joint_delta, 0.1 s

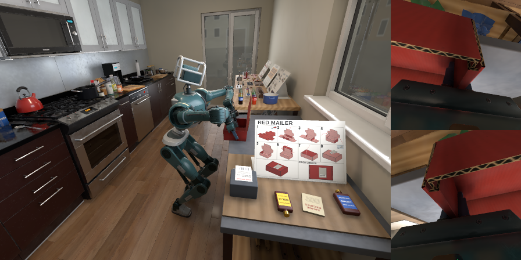R joints 106 28 -108 128 69 -76 100, 398 -60 30, 43 4 -90, -7 100 1, 10. L joints 96 54 -100 140 65 -84 91, 373 179 23, 40 3 -92, -7 100 0, 10. Torso joints 252. Base. Camera 525 -1271 648, -31 85 -42, 95 32 -6

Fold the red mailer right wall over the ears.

R485494478495475513516498 L486503488502468508502499 B500500500
